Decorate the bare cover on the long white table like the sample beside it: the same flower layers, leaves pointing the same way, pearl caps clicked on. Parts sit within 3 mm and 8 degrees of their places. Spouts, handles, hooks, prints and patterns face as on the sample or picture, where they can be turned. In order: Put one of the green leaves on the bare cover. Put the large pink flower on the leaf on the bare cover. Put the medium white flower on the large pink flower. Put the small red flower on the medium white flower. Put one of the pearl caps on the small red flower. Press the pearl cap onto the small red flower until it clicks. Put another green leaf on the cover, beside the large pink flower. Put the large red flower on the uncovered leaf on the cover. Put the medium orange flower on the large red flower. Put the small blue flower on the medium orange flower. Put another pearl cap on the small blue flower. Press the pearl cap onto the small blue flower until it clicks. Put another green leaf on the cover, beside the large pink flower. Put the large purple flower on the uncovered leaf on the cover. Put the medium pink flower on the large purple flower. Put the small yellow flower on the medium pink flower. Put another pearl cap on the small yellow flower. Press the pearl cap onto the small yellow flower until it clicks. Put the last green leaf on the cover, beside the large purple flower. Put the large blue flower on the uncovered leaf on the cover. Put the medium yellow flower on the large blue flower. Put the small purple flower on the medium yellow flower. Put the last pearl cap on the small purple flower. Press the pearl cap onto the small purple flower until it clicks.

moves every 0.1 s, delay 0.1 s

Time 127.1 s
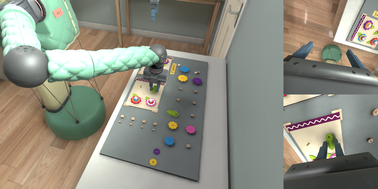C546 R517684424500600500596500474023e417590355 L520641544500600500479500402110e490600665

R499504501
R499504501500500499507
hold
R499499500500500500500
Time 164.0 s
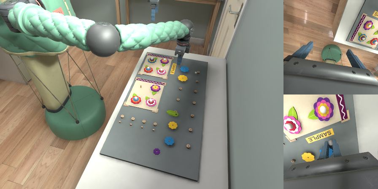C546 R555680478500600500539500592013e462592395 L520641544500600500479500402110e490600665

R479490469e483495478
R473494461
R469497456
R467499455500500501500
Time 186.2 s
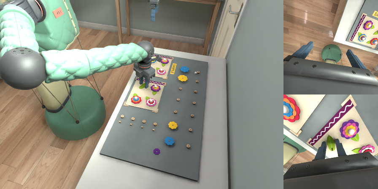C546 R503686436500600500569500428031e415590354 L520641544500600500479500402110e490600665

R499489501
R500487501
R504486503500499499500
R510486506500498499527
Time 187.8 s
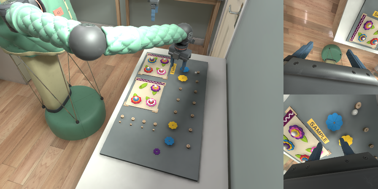C546 R554678464499600500581501441058e458590391 L520641544500600500479500402110e490600665

R520503510500496499500
R509504504500496499500
R502504501500497499500
R500502499500498499500
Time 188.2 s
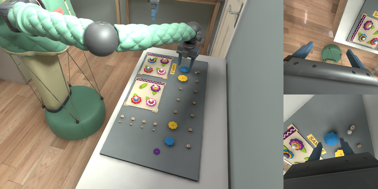C546 R562680469500600500584500446058e462592396 L520641544500600500479500402110e490599665

R499501499
hold
hold
hold
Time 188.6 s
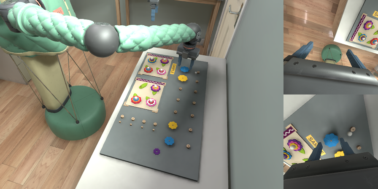C546 R562681469500600500585500447058e463592396 L520641544500600500479500402110e490599666

hold
hold
R499498499
R499498498
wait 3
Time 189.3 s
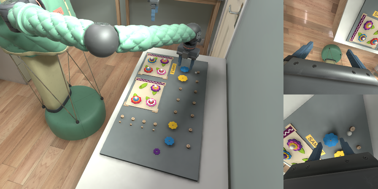C546 R562681468500600500585500447058e462592395 L520641544500600500479500402110e490599666

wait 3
R499502500500499500500
R500506500
R500507500500499500500
R499507500
R498504499
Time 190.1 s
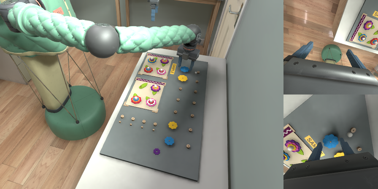C546 R563683469500600500586500448058e463594396 L520641544500600500479500402110e490599666

R498502499
hold
R499499500500500500490
hold
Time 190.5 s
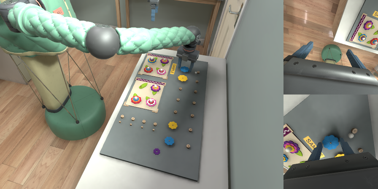C546 R562685468500600500586500448058e463595396 L520641544500600500479500402110e490599666

hold
R498499499
R498498499
R499495499
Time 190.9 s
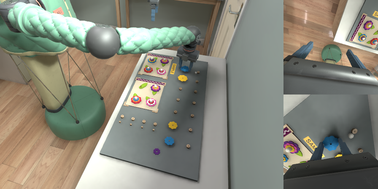C546 R562685469500600500586500448048e463595396 L520641544500600500479500402110e490599666

R499491499
R497487498
R494484496500501500500
R486485491e494494493
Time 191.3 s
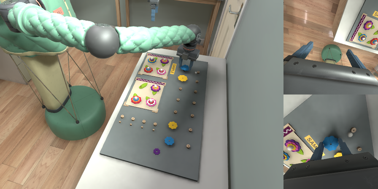C546 R562681468500600500586500448048e462592395 L520641544500600500479500402110e490599666

R476488484500502500500
R466493477500502500500
R459497472500502500500
R456498470501502500500
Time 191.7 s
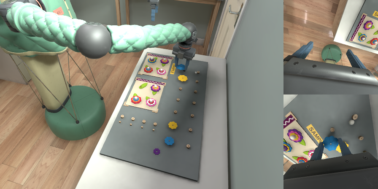C546 R551678461500600500584500446048e452589383 L520641544500600500479500402110e490599665

R455499469
R454499469500502501500e468499470
R455499470500502501500
R454498469500502500500
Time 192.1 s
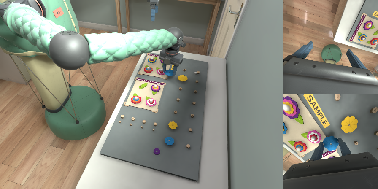C546 R533678448500600500583500444048e436587368 L520641544500600500479500402110e490600666

R454499470500502500500
R455499470500502501500
R456499470500502501500e462503476
R457499471500502501500e463502479
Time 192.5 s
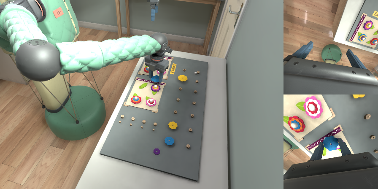C546 R514678435500600500581500441048e417588355 L520641544500600500479500402110e490600666

R461500475500502500500
R470501480499502500500
R480501487500502501500
R490500494500502501500
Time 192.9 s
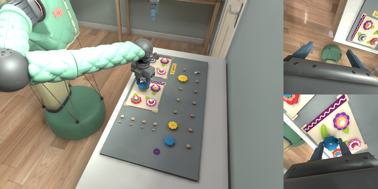C546 R499678425501600500579500439048e403590348 L520641544500600500479500402110e490600666

R496500499
hold
R499499501
hold
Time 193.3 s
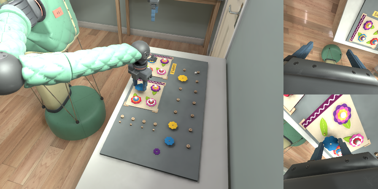C546 R498679424500600500578500438048e402590348 L520641544500600500479500402110e490600665

hold
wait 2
R500498503
hold
hold
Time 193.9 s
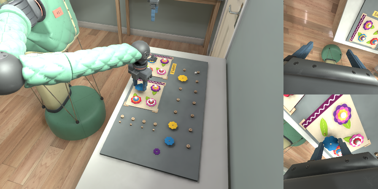C546 R498679425500600500578500438048e403590348 L520641544500600500479500402110e490600665

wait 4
R500499506
R501500511
R502501515
R502502515
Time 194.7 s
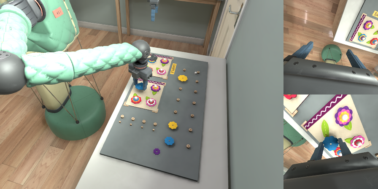C546 R498679427500600500578500438048e406590349 L520641544500600500479500402110e490600665

R501503513
R500504509
R499506505
R499507502
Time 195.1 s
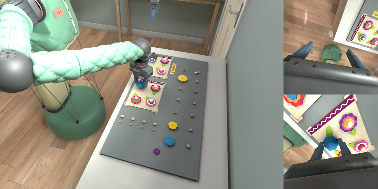C546 R499681432500600500578500438048e409591350 L520641544500600500479500402110e490600665

R499505501e507501503
R499502501
R499501501
R499501501
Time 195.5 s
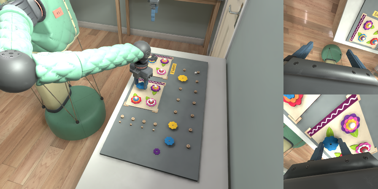C546 R499684432500600500578500438048e409591351 L520641544500600500479500402110e490600665

R499502500
R499502500500500500508
hold
hold
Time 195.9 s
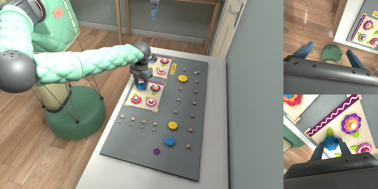C546 R499685432500600500578500438049e410591351 L520641544500600500479500402110e490600665

hold
R499499501
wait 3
R500496501
R499493501
R499490500
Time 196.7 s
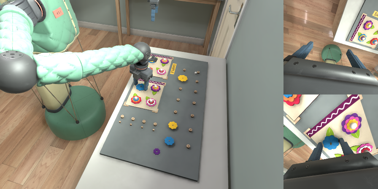C546 R499685432500600500578500438056e410591351 L520641544500600500479500402110e490600665

R499487500
R501486497
R504487493500499500489
R510489483
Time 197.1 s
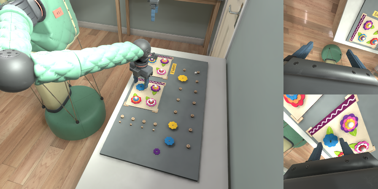C546 R500680431500600500578500438056e408590350 L520641544500600500479500402110e490600665

R515492473e500498500
R520495464
R523497459
R525499457
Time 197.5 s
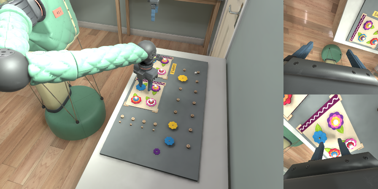C546 R507678419500600501579501439045e406590349 L520641544500600500479500402110e490600665

R524498458499499499500
R524498458e507501503
R524498458
R525498458
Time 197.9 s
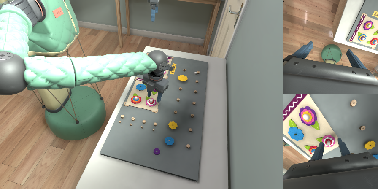C546 R518678400500600500579500439045e406590349 L520641543500600500479500402110e490600665

R524498458
R524499458
R524498458
R520499465499499500500
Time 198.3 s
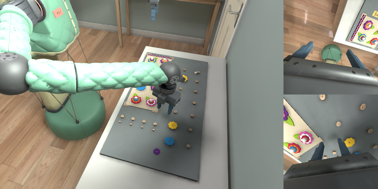C546 R528678382500600500579500439045e409592350 L520641543500600500479500402110e490600665

R516501472e519504509
R510503483e516502508
R505503491
R501503497
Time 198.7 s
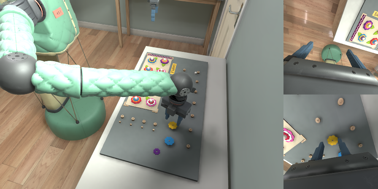C546 R535679371500600500580500440045e412593352 L520641543500600500479500402110e490600666

R500503500
hold
hold
hold
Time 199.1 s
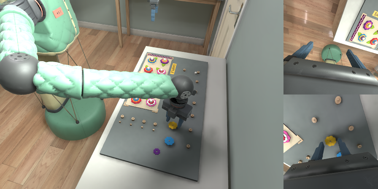C546 R535681371500600500580500440045e413593352 L520641543500600500479500402110e490600666

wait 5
R498501501
R497505501
R497507500
R499506500
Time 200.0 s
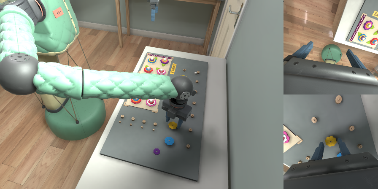C546 R535683371500600500580500440045e413594352 L520641544500600500479500402110e490600666

R499504501
hold
R499499501
R499498501500500500490
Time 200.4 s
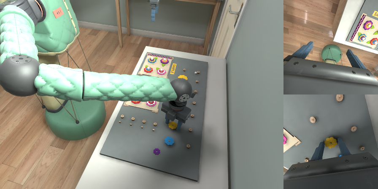C546 R535685371500600500580500440045e413595352 L520641543500600500479500402110e490600666

hold
hold
hold
hold
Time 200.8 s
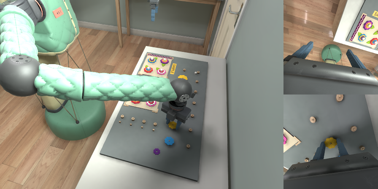C546 R535685371500600500580500440036e413595352 L520641543500600500479500402110e490600666

R499495501
R499491501
R498486503500499499500
R496483506500498499500
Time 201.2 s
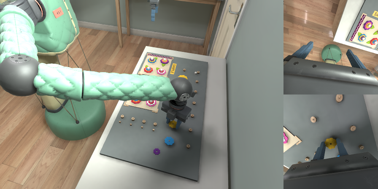C546 R534682371500600500580500440036e412594352 L520641543500600500479500402110e490600666

R491484515500496500500
R486487524500495500500
R479492535500494500500
R474496542500493500500e497497499
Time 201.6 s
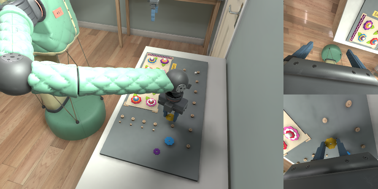C546 R529677380501600500584499446036e408592350 L520641544500600500479500402110e490600666

R472499545500493501500e499497500
R473498544500494501500e500499500
R472499546501494500500e500499500
R472499545501493500500
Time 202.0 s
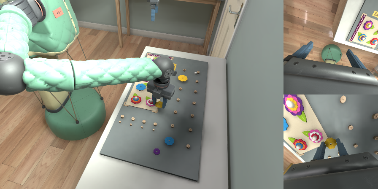C546 R518677399501600500589499454036e404591348 L520641544500600500479500402110e490599666

R472499545500493501500
R473498545500494501500
R474498543500494500500
R476499540500493500500
